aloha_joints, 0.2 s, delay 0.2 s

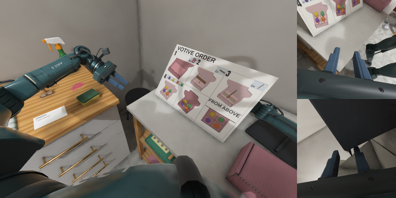R joints 59 39 -75 49 6 44 -13, 682 -224 85, 64 77 -1, -21 16 -97, 32. L joints 60 60 -55 81 -53 81 -76, 493 254 150, -1 -82 -57, -100 1 1, 30. Torso joints 396. Base. Head 16 44. Camera 108 22 478, 69 19 -70, 27 -96 0
[1.042, 1.041, -0.959, 1.415, -0.921, 1.414, -1.321, 0.27, 1.026, 0.681, -1.316, 0.853, 0.107, 0.772, -0.231, 0.29, 0.396, 0.000, 0.000, 0.000, 0.272, 0.772]

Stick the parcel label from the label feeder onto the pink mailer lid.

[1.042, 1.041, -0.958, 1.415, -0.921, 1.414, -1.321, 0.27, 1.027, 0.673, -1.315, 0.842, 0.106, 0.777, -0.233, 0.00, 0.396, 0.000, 0.000, 0.000, 0.270, 0.773]
